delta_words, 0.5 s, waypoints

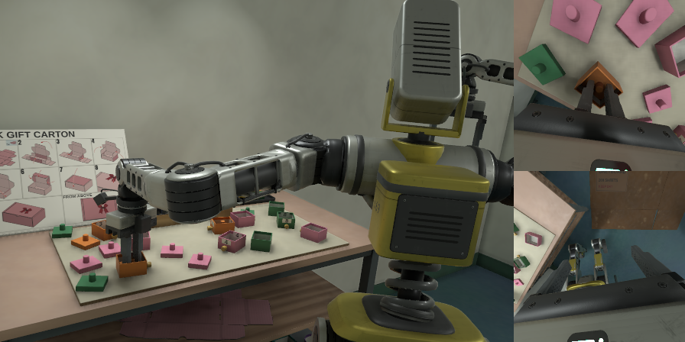R 561 148 1147, 0 100 0, 100 0 -7, 110. L -254 450 898, 1 100 -1, 51 0 86, 20. Base. Camera 490, 2 23 97, 100 -9 0

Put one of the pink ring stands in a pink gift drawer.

R right 0 L left 10 up 31 away 12 tipaway 0 B500500500
